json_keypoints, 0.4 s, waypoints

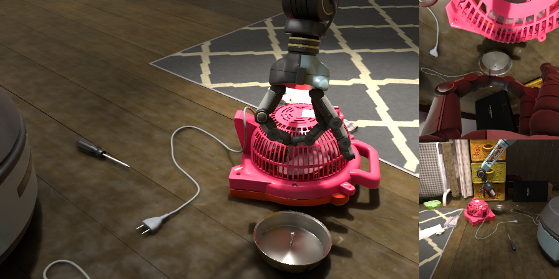R 818 -45 189, -15 -35 -93, 95 -31 -4, 0, tips 0 -10 157, 30 111 167, 0 12 159, -30 111 168. Camera 544 -824 707, 12 84 -53, 99 -14 1
{"arm": {"points": [836.5, -3.0, 300.3, 808.4, -41.6, 189.7, 827.4, -47.7, 188.8], "thumb": [0.0, -9.5, 157.0], "index": [30.3, 110.6, 167.5], "middle": [0.0, 11.5, 159.4], "ring": [-30.3, 110.9, 167.6]}}

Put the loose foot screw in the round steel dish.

{"arm": {"points": [842.6, -50.6, 217.6, 810.1, -95.1, 110.6, 828.2, -103.7, 110.5], "thumb": [0.0, -7.8, 155.9], "index": [30.3, 112.6, 166.5], "middle": [0.0, 7.7, 157.5], "ring": [-30.3, 112.9, 165.6]}}
